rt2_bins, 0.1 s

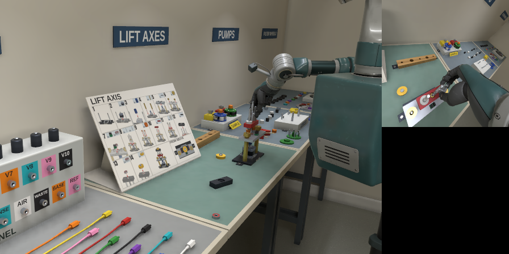R 578 -189 174, 9 16 -98, 88 -48 0, 14, tips 14 32 124, 24 61 126, 6 61 125, -10 43 56, -22 42 51. Base. Camera -417 836 504, 78 -57 -27, -58 -81 5

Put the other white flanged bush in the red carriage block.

0 128 128 127 128 128 128 255 128 128 128 128 128 128 128 128 128 128 128 128 128 128 128 128 128 128
